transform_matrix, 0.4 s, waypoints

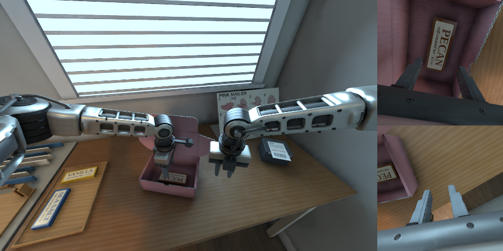R 385 -97 160, 1 0 -100, -10 -99 0, 30. L 436 106 101, 1 0 -100, -99 10 -1, 62. Base. Camera 127 5 546, 80 5 -59, 6 -100 0
right matrix: 0.994 -0.105 0.013 0.385 -0.105 -0.994 -0.003 -0.097 0.013 0.001 -1.000 0.160; gripper: 0.030
left matrix: -0.104 -0.995 0.006 0.436 -0.995 0.104 0.002 0.106 -0.002 -0.006 -1.000 0.101; gripper: 0.062
base: 0.000 0.000 0.000

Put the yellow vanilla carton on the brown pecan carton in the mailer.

right matrix: 0.994 -0.105 0.013 0.385 -0.105 -0.994 -0.003 -0.097 0.013 0.002 -1.000 0.160
left matrix: -0.077 -0.997 -0.005 0.436 -0.997 0.077 -0.001 0.245 0.001 0.005 -1.000 0.120
